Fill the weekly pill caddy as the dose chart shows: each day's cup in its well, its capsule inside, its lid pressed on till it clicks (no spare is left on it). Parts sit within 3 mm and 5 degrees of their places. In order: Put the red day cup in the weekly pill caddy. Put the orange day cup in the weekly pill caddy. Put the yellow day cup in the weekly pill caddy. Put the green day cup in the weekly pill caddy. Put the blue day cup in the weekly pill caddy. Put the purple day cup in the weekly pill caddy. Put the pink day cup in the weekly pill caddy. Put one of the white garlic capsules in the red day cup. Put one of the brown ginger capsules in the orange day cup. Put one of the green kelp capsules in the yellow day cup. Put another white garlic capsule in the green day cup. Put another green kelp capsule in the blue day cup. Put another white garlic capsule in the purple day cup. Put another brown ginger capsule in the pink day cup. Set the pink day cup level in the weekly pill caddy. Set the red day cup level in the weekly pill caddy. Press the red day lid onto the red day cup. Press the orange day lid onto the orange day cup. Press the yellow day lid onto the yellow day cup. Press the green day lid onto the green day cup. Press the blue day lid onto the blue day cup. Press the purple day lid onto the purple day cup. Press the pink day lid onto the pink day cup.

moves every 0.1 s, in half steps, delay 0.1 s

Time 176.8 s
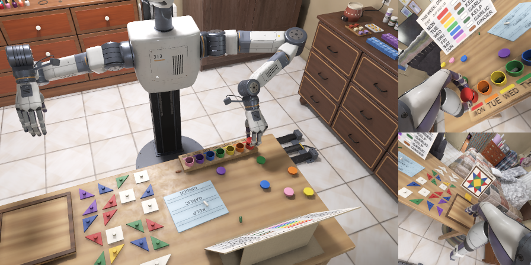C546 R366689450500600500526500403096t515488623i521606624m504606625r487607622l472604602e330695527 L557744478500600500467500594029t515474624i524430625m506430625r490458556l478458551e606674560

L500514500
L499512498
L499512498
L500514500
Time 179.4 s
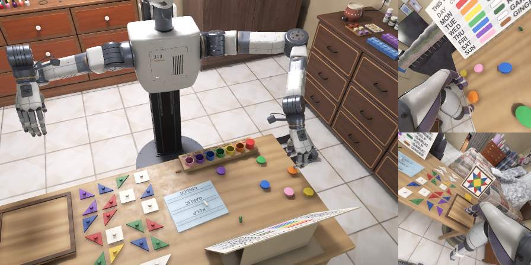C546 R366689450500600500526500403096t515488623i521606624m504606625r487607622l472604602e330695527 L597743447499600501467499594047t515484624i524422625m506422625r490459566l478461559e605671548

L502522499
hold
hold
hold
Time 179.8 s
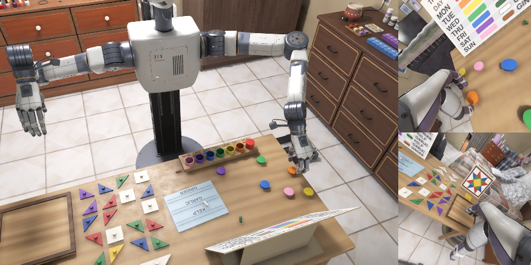C546 R366689450500600500526500403096t515488623i521606624m504606625r487607622l472604602e330695527 L598747447500600500467500594047t515484624i524422625m506422625r490459566l478461559e605672547

L500520500
L498538501
L498546501
L500538500
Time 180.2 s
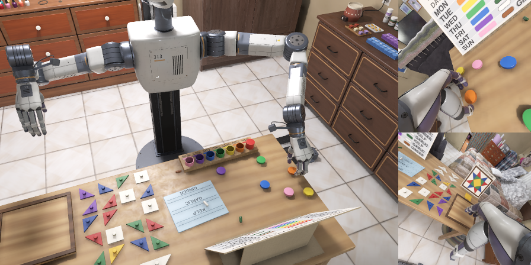C546 R366689450500600500526500403096t515488623i521606624m504606625r487607622l472604602e330695527 L598752447500600500467500594047t515484624i524422625m506422625r490459566l478461559e604674546

L500522500e497498490
Le498498492
L499500498
hold
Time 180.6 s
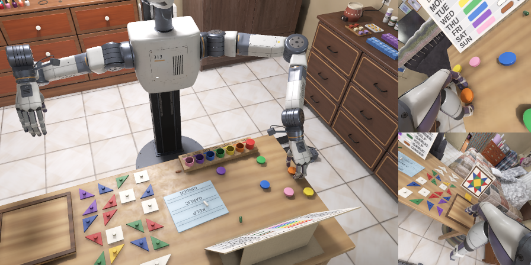C546 R366689450500600500526500403096t515488623i521606624m504606625r487607622l472604602e330695527 L598755447500600500467500594047t515484624i524422625m506422625r490459566l478461559e604674545

hold
Lt500489500i500512500m500511500
hold
Lt500498500i499501500m501500500
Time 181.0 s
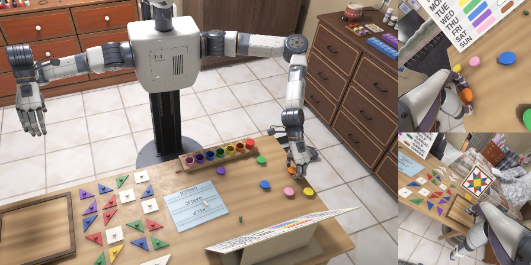C546 R366689450500600500526500403096t515488623i521606624m504606625r487607622l472604602e330695527 L598755447500600500467500594032t515478624i524430625m506430625r490459566l478461559e604674545

Lt501491498i499502499m500501499r500500499l501500499
Lt502482496i499507498m500506498r500500497l501500497
Lt502477494i499512498m499511497
L500488500i499512497r500500497l501500497
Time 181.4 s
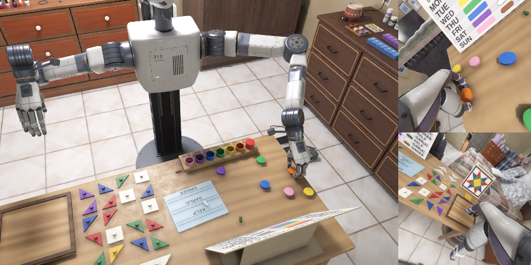C546 R366689450500600500526500403096t515488623i521606624m504606625r487607622l472604602e330695527 L598755447500600500467500594030t516474624i524429625m506429625r490459563l479461557e604674545

L500470500t501479494i498513497m500512497r500500497
L493446504t501478494l501499498
L481426512r500500497l500500498
L458426524m500511496l500500498
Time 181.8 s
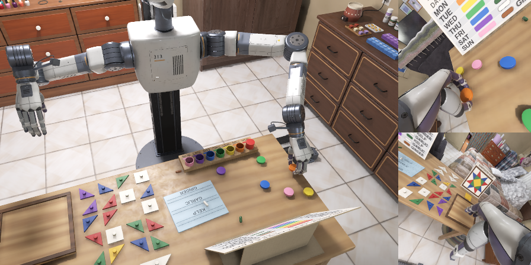C546 R366689450500600500526500403096t515488623i521606624m504606625r487607622l472604602e330695527 L596746447500600500467500594029t515475624i524431625m506430625r490459560l479460554e605672548

L432446538
L409474550r500499498l500499498
L400492555e503494519
L396498557500500500500
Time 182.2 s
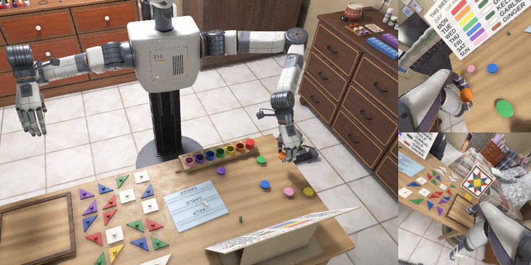C546 R366689450500600500526500403096t515488623i521606624m504606625r487607622l472604602e330695527 L581739455500600500467500594029t515475624i524431625m506430625r490459558l479460552e605671553

L395500558t503477493i499511497r500499499l500499499
L399500557
L405502552
L416502546r499499499
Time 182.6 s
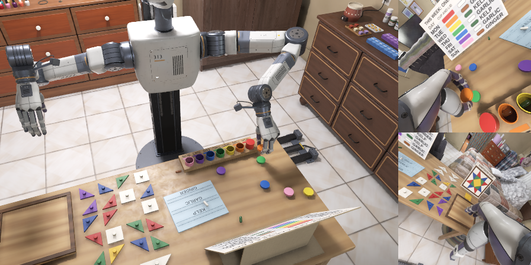C546 R366689450500600500526500403096t515488623i521606624m504606625r487607622l472604602e330695527 L562739466500600499467501594029t515475624i524431625m506430625r490458557l478459551e605670552

L427504541
L439504534
L450506529e490492469
L463508520
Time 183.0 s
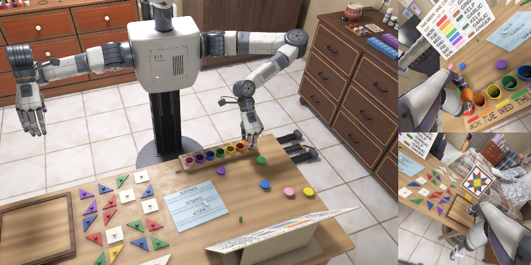C546 R366689450500600500526500403096t515488623i521606624m504606625r487607622l472604602e330695527 L549740473500600499467501594029t515475624i524431625m506430625r490457556l478459551e604670547

L477512512
L489512506
hold
L500504500
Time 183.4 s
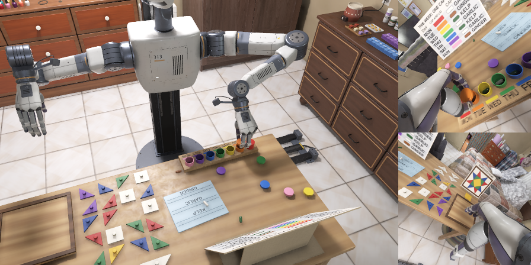C546 R366689450500600500526500403096t515488623i521606624m504606625r487607622l472604602e330695527 L546741474500600500467500594029t515475624i524431625m506430625r489457556l478459551e604670545

hold
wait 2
L500504500
L497510499
L497514499
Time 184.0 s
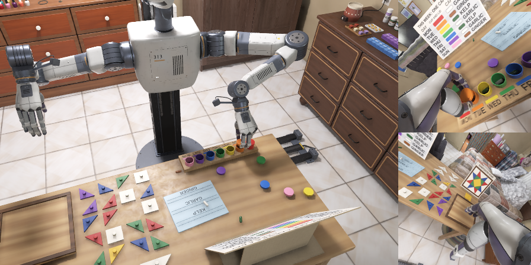C546 R366689450500600500526500403096t515488623i521606624m504606625r487607622l472604602e330695527 L546742474500600500467500594029t515475624i524431625m506430625r489457556l478459551e604670544

L497516499
L500514500
L501514502
L500512500
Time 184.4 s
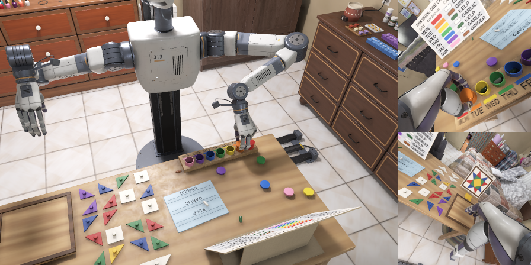C546 R366689450500600500526500403096t515488623i521606624m504606625r487607622l472604602e330695527 L546745474500600500467500594029t515475624i524431625m506430625r489457556l478459551e603671543

L500512500
L500514500
L500516500
hold
